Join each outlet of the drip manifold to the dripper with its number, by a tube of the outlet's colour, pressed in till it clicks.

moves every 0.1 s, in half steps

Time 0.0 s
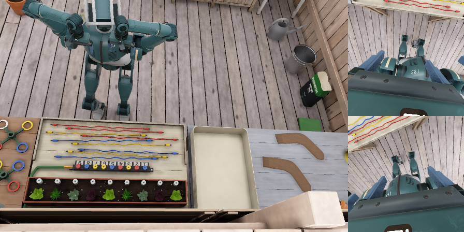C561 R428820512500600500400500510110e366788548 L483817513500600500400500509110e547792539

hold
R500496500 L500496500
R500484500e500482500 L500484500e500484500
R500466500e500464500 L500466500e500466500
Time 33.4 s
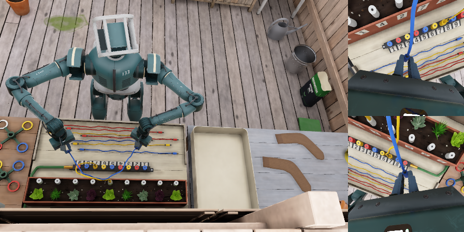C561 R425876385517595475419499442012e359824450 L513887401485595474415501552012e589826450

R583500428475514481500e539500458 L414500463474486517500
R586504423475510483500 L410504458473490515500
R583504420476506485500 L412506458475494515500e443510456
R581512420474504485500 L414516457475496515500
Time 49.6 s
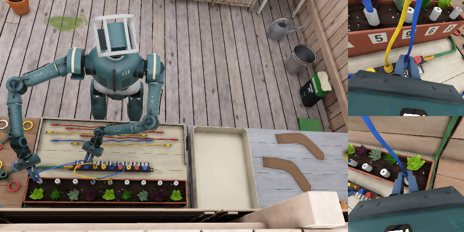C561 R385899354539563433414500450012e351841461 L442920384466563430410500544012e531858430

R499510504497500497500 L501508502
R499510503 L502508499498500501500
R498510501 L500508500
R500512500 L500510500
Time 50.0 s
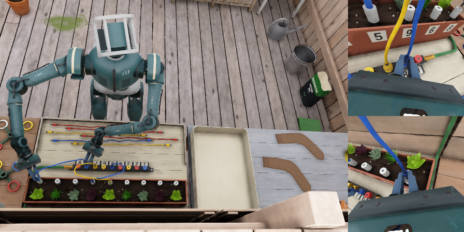C561 R385901354540562432414501450012e351843462 L442922384465561429410500544012e531860431

R500514500 L500512500
R502516499 L500518500
R500522500 L500522500
R500532500 L500530500
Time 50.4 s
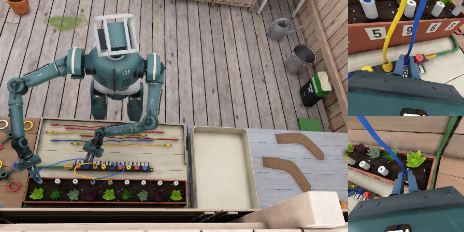C561 R385904354540562432414501450012e352845461 L442925384465561429410500544012e530862432

R500538500 L500536500e492514507
R499542498 L500540500e492514507
R499542498 L502538499e493512504
R500530500 L502530499
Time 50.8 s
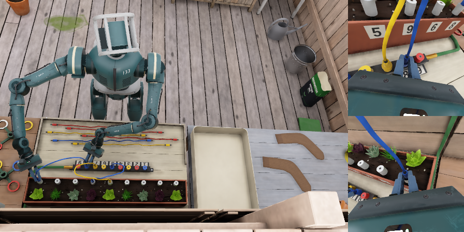C561 R385905354540559430413500450012e352847461 L442926384464558427410500544012e529864433

R500520500 L503518501
R500508500 L501508502
R500500500e500484494 L501498502
R500498500 L501496502
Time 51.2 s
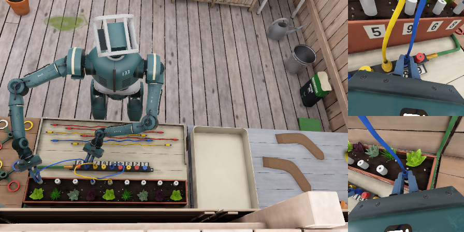C561 R385905354540562432414501450012e352845461 L442926384465560428410500544012e530863432

hold
hold
hold
hold
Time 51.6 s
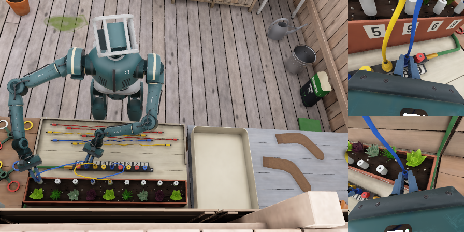C561 R385905354540562433414501450012e352844461 L442926384465561429410500544012e530863432

R500496500
hold
hold
R501496502500500500515 L501496502500500500515
hold
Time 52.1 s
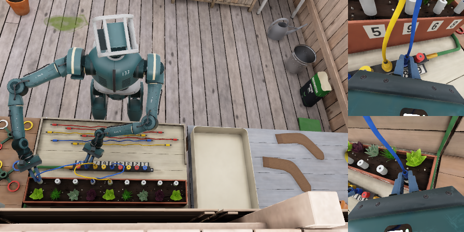C561 R385905354540562433414501450013e352844461 L442926384465561429410500544012e530863432

hold
R498502501
hold
R500500500
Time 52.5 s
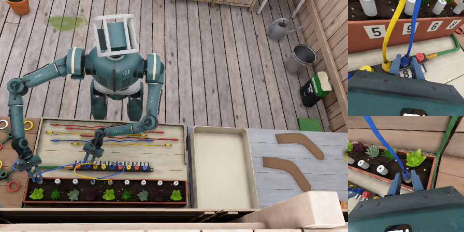C561 R385904354540562433414501450027e352844461 L442925384465561429410500544027e530862432

R498494507 L504494507
R491482518 L510484518
R484458528 L517474532
R482434535 L522464546e529482492
